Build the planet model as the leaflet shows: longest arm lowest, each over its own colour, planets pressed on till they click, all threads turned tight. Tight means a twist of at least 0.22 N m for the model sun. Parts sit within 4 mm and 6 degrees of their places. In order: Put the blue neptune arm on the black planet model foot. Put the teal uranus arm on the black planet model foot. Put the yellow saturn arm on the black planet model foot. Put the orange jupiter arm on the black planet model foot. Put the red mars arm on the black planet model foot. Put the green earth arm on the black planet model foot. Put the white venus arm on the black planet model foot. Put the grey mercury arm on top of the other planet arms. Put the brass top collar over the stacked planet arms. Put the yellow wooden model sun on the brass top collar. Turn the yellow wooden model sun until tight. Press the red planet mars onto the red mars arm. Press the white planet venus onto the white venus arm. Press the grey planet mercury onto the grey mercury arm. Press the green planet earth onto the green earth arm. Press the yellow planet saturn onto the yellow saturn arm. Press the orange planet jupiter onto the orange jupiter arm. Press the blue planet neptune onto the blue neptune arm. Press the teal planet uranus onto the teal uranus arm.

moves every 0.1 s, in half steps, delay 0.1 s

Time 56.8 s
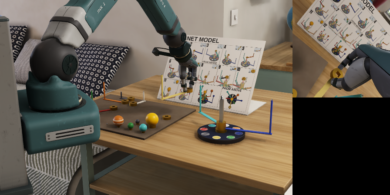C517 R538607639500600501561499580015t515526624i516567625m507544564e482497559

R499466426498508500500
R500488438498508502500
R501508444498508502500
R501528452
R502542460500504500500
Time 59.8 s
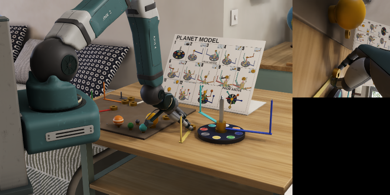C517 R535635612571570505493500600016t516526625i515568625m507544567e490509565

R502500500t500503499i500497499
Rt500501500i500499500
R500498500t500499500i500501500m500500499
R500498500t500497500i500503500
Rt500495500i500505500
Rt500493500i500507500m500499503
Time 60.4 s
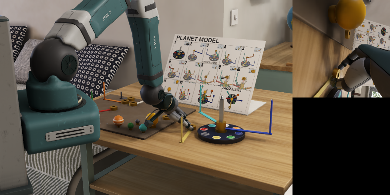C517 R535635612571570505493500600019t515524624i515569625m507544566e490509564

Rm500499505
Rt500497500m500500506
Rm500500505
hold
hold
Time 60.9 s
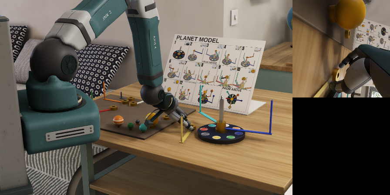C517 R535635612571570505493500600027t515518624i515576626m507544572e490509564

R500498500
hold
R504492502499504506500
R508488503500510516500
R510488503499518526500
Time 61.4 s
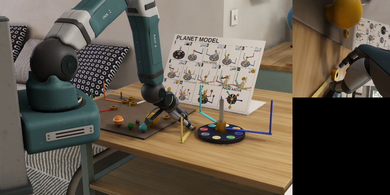C517 R536634612569572504495500600027t515518624i515576626m507543574e490508564

R508494503501522532500
R504504502499518526500
R502512500501510514500
R500510500501504506500
R500504500500502502500
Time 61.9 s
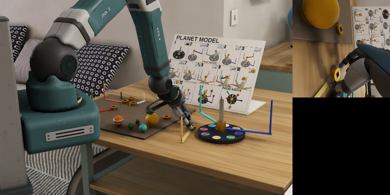C517 R537635612553584495509500600027t515518624i515576626m507543574e489505562

hold
hold
Rt500506500i500495500
hold
Ri500495500
Rt501505500i500494500
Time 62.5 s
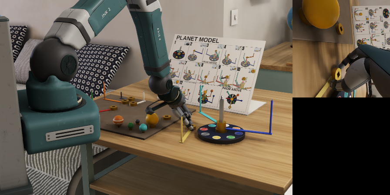C517 R537635612553585495509500600020t515523624i515571626m507543574e489506562

Ri500495500
Rt500504500i500494500
Rt500501499i500498499
Rt500504499i500495499m500500498
R498502500501494492500m500500497
R496502498500482476500t501506499
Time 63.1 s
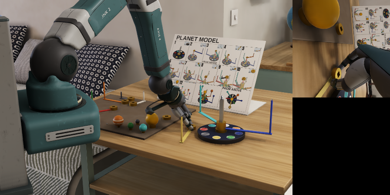C517 R537635612553584495509500600017t515524624i515568625m507543573e489506562

R494504497500476464500t501505499i501495499m500500497
R494506497500476462500
R496504498501482470500
R498502498
hold
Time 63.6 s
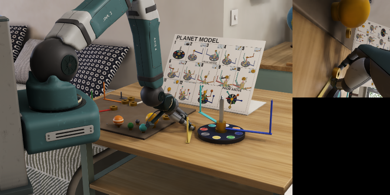C517 R536635612574567507491500600016t515525624i515567626m507543569e490510565

hold
Rt500507499i500493498m500500498
R500496498t500508499i501492498m500500497
R502480498
R504460496m500500497
R511450493500502500500m500501498
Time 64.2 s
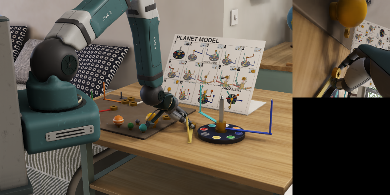C517 R536632612574567507491500600016t515525625i515567625m507543567e490509564

R517446486500504500500t501509498i501492498m500501498
R528434481500508500500t501511498i501490498m500501498
R535422475500508500500t501512497i501488497
R539412472500510500500t501514497i502487497
R541408468500510500500t501515496i502485496
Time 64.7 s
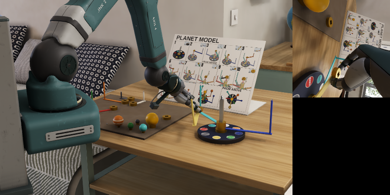C517 R544612607575567502497500600016t515526624i515567625m507545564e485493552

R541412470500510500500t501516495i503484495m500500499
R539422472500510500500i502484495
R535440473500508500500t501516496
R533458475500508500500
R539478474500508500500
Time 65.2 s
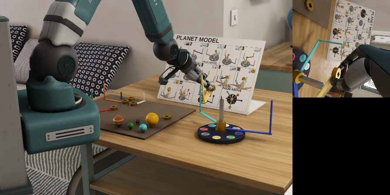C517 R553594599574567496506500600015t515525624i515566625m507545563e479483540

R539496472500510500500
R530516477
R519528486500504500500
R511522493
hold
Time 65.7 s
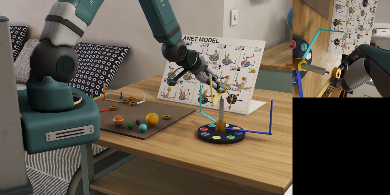C517 R560598595574567492511500599015t515525624i515566625m507545563e483485540

hold
hold
R502504498499506510500
R504508498500510520500
R502512498500508516500
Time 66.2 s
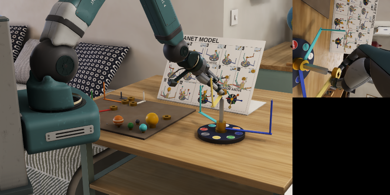C517 R560599594569572489515501599015t515525624i515566625m507545563e483485540

R500514500
R500516500
R500516500
R500516500
R500516500
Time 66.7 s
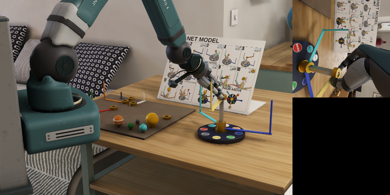C517 R560603594567574488516501599015t515525624i515566625m507545563e485487541

R500516500
R500514500
R500508500
hold
hold
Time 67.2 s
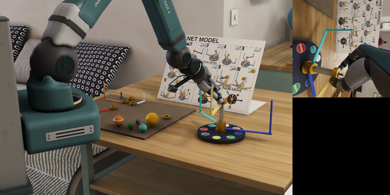C517 R560606594567574488516501599015t515525624i515566625m507545563e487489543

R500520500
R500542500
R500556500
R500558500
R500554500
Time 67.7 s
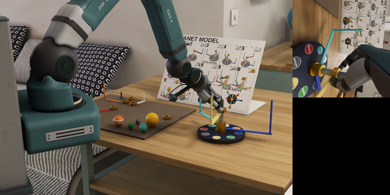C517 R560615594567574488516501599015t515525624i515566625m507545563e491493546

R500544500t500517496
R500526500t499515496i502486496
Rt500516496i503485496
Ri502485496
hold
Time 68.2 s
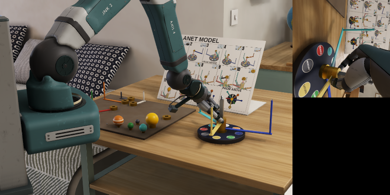C517 R560622594567574488516501599015t515525624i516566625m507545563e495500549

Rt500513497i501488497
Rt500504499i501496499
Rt500499500i501501500
Rt500497500i501503500
Rt500495500i500505500
Rt500489500i500511500m500499505
Rt501489500m500498507
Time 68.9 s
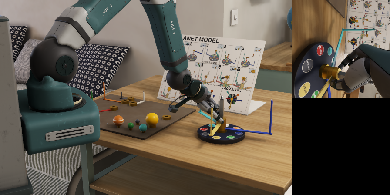C517 R560623594567574488516501599021t514522624i516571625m507545563e495500549

Rt501491500i500506500m499499509
Rt501498500
Rt500502500m499501505
hold
Rt500502500m500500502
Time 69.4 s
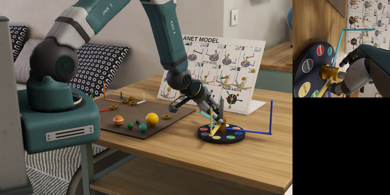C517 R560623594567574488516501599033t515514624i516578625m506543573e496500549

R500494500
R500472500
R500444498
R498418498
R498406500
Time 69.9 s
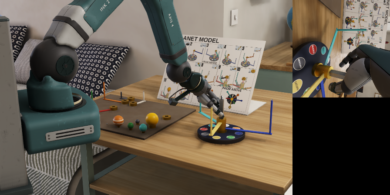C517 R560615594567574488516501599031t515515624i516578625m506543574e493496547

R491412509500498502500
R482430520500496504500
R466466541501494506500
R450498557501490508500
R437518572501486510500
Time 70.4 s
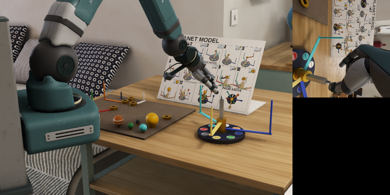C517 R554598601565576491512501599031t515515624i516578625m506543574e481484541

R426522581501486512500
R424524583501486512500
R421526585501486512500
R421526587501486512500
R421524587499486512500
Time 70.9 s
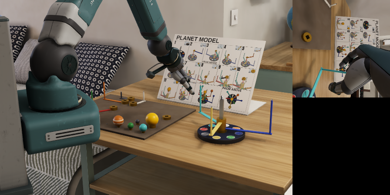C517 R535604622557582499499502600031t515515624i516578625m506543574e477487550

R421524587499488512500
R421524587501490512500
R419526587501490512500
R419526585499490512500
R419524585499492512500
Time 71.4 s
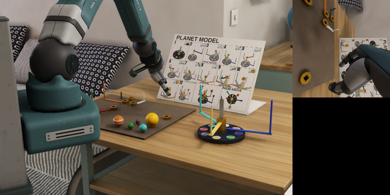C517 R513612646547588504488502599031t515515624i516578625m506543574e471496565

R421524587501494512500
R421526587501494512500
R421526585501496512500
R421524585501496512500
R421524585499496512500
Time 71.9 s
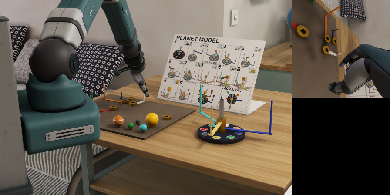C517 R493619669536593505483501599031t515515624i516578625m506543574e464508577

R422524583499498512500
R426522579501500512500
R441518565501500510500
R457512546501500506500
R476506524
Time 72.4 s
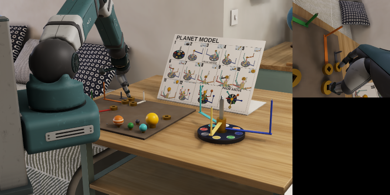C517 R478624686528596504482501598031t515515624i516578625m506543574e459520585

hold
hold
R498500500
R498504500
R500518500
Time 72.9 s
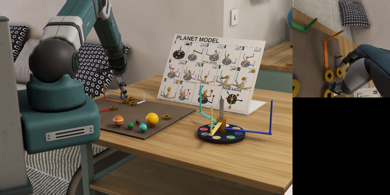C517 R475625688527596505482500598031t515515624i516578625m506543574e457522586

R500532500
R500538500
R500536500
R500520500
R500508500
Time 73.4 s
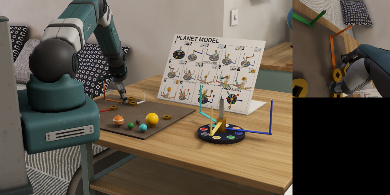C517 R475633688527596505482500598031t515515624i516578625m506543574e458528588

hold
hold
Rt501505500i500495500
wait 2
Rt500505500i500495500
Ri500495500
Rt500505500i500495500
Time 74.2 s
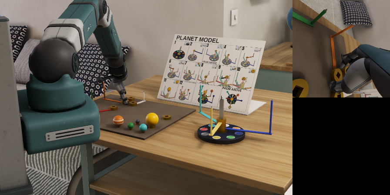C517 R475633688527596505482500598025t515519625i515574625m506543574e458528588

Rt500505500i500494500
Ri500494500
Rt501505500i500494500
Rt500505500i500493500
Rt501506500i501493500
Rt501503499i501495499
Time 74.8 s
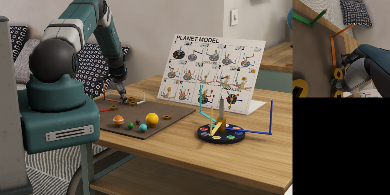C517 R475633688527596505482500598017t515524625i515569626m506543574e458528588

Rt501507498i501491497m500500499
Rt501511497i502487496m500500497
R502490496t501512497i502487496
R502466496i502488497m500500497
R513448489500504500500t501510498i501490498m500500497
R527448472500506500500t501506499i501494499m500500497
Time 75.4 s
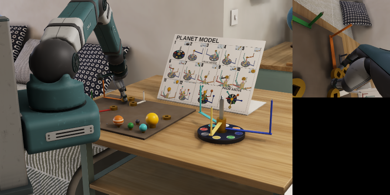C517 R476629688527596505482500598016t515525624i515566625m506543571e458526588

R547464454500508500500t501508498i501492498m500500497
R562480440500512500500t501509498i501491497m500500497
R571490431500514500500t501510498i501490497m500500497
R573494429498514500500t501511497i501489497m500500497
R567496436498514500500t501512497m500500497
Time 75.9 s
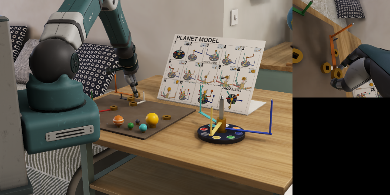C517 R490622674528596503492499600016t515525624i515567625m506544566e463513581

R557496447498512500500
R549498455500510500500i502488497m500501498
R546498458500510500500
R544506460498510500500
R542514462498508500500
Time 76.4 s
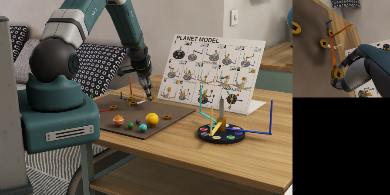C517 R503621661527596500502500600016t515525624i516567625m506544563e469507575

R538526463500508500500
R531536471500508500500
R522542478
R513542487
R507532493500502500500
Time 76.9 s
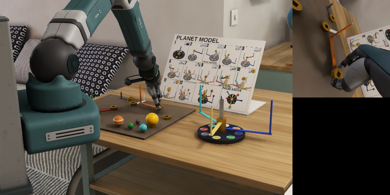C517 R511631653527596497508500600016t515525624i516567625m506545563e475511575

hold
hold
hold
R504502500501516512500t501510498i501490498
R506502501504532524500t501508498i501491498
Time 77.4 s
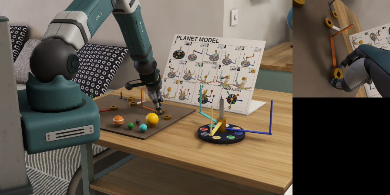C517 R511633653526596497510500599016t515525624i516567625m506545563e475512575

R508502499507544531500t500507499i500493499
R510502497511548533500i500494499
R508502497515552534500t500506499m500500501
R507504495517552532500t501506499i501495499m500500502
R507504493519552530500m500500503
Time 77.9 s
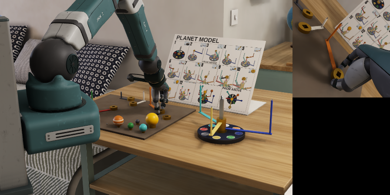C517 R512633653494600504554499584017t514524624i515567626m506544564e478512575

R507504493523550530500t502505499
R507504493527550529500m500500502
R503506490532548527500i500495499
R501506490536546526500m500500501
R501508490538542524500
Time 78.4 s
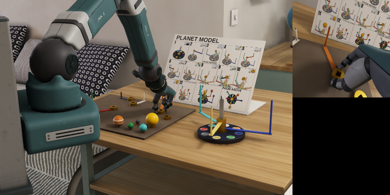C517 R512633652478592532583499556016t516525624i515567626m506544566e479512574

R503508492536534520500t500504500m500500501
R501508492529526515500
R501506494517514508500
Rm500500501
hold
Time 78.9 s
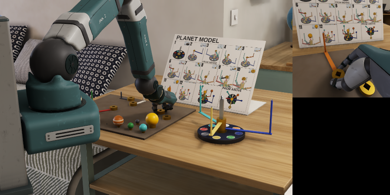C517 R513633651477577559593500536017t516524625i515567626m506544567e480515575

hold
R500502500t499502500i500498500
Rt501500500i500499500
R500500500500500500500t500498500i500502500
R500498500t500496500i500504500
R500490500494496497500t500492500i500510500m500500501
R500482500484490494500t499494500m500500502
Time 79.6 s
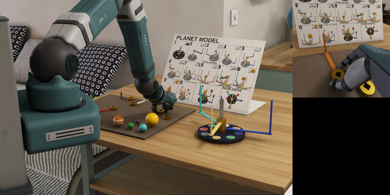C517 R513633651477578559593500536021t516522625i515570626m506544568e480515574

R500484504471478487500t499497500i500505500m500500502
R499490508462464480500m500500505
R499494510460456474500
R499496510462454474500
R497504506474464479500m500500502
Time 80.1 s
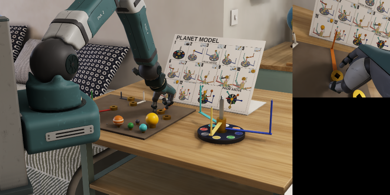C517 R512631652480594528580499561028t515517625i515576626m506544573e479510573

R498512504485476487500
R498512502
R500504502498496498500
R500500500
hold
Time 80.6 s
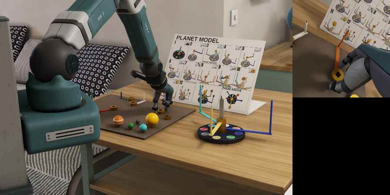C517 R512633652485598515569500572028t515517625i515576626m506544574e478512574

Rt500506499i500493499
hold
hold
Rt500504500i500496500
Ri500496500
Rt500503500
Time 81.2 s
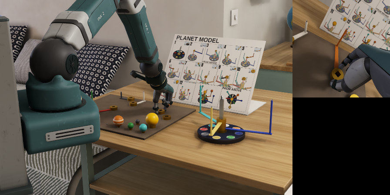C517 R512633652485598515569500572020t515523624i515570625m506544574e478512574

Rt500499500i500496500
Rt500503499i500497499m500500499
R500500500502502502500t500504499m500500497
R500500498507514509500t500506499i500497499
R503500494517526516500m500500497
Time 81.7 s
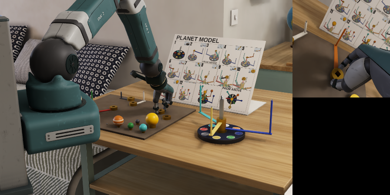C517 R512633652484597516570500571017t515524624i515568625m506544573e478512574

R503500492524534518500t501504500m500500497
R503502492528536521500m500500497
R501502492526532519500
R501502494523524514500
R502502496515514508500
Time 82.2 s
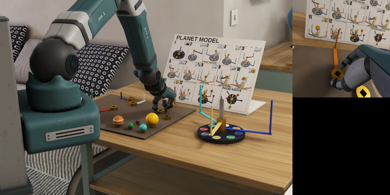C517 R512633651477588542588500548017t515525624i515568625m507544569e479512573

hold
R500500500
hold
Rt500504499i501495499
Rt500506499i501493499m500500499
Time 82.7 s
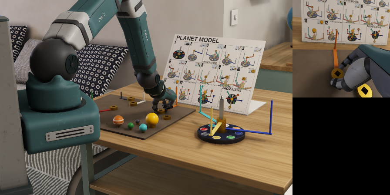C517 R513633651477585547590500544017t515525624i515568625m507544568e480513574

R500496498m500500497
R502478496t500507499i501493499
R507460491500502500500m500500497
R516450481500504500500m500501498
R525448470500506500500t501508498i501492498m500501498
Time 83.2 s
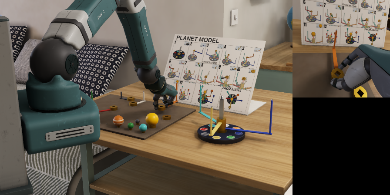C517 R514626649478585548590500543016t515525625i515568625m507544565e479507570

R534440457500510500500t501510498i501490498
R543430446500512500500t501511497i502489497m500500499
R548422438500514500500t501513497i502487497
R552420437500514500500t501514496i502486496m500500499
R552420437498516500500t502515496i502484496
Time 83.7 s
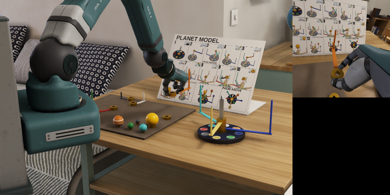C517 R524609637482585550594500534016t515526624i516567625m507545563e479495559

R555424433498516500500
R561436428500518500500
R566452420500520500500
R571472414498520500500
R573488413498522500500
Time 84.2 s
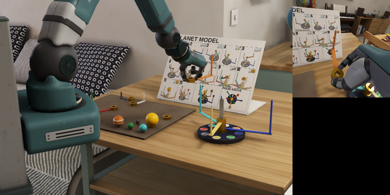C517 R542593616492585552599500516015t515526624i516567626m507545563e477483541

R573500411500522500500
R573502413500522500500
R562504424500520500500
R550506439500514500500
R534520459498510500500
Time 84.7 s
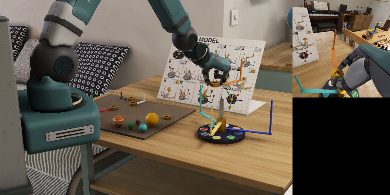C517 R558593596501585553600500498015t515526624i516567626m507545563e482482534

R520530476
R509524487
R505508494500502500500
hold
hold
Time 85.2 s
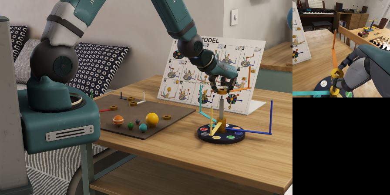C517 R561597593502585552600500496015t515526624i516567626m507545563e486484535

R499506494510510505500
R499512492517520510500
R499516494
R500516498504506502500
R500516500
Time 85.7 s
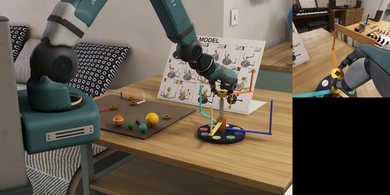C517 R561600592503581559599506487015t515526624i516567626m507545563e487485535

R500516500500500500500
R500516500
R500516500
R500516500
R500516498
